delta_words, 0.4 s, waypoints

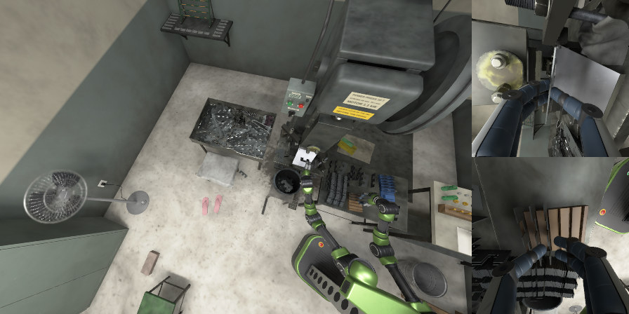R 880 1377 91, -11 99 -1, -19 -3 -98, 12, tips 0 -15 145, 12 14 147, -12 14 146. L 501 1342 400, 34 21 92, -7 98 -20, 0, tips 0 6 144, 12 -6 146, -12 -7 146. Base. Camera 2167, -8 94 33, 100 9 0

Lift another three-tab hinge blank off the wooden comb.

R down 1 close 1t500500500i500500500m500499500 L right 25 down 14 away 100 tipnear 6 tipleft 2t500476484i500523487m500520489 B500500500
